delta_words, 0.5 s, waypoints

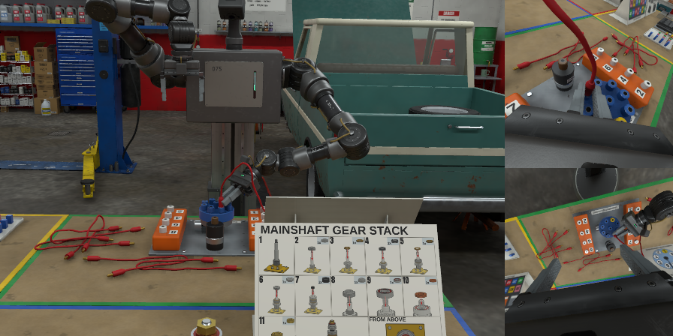R -225 230 1718, 0 100 0, 100 0 4, 110. L -85 564 1648, -69 52 -51, -60 0 80, 15. Base. Camera 697, 1 26 96, 100 -2 0

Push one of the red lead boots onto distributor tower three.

R near 1 L up 3 close 15 B500500500
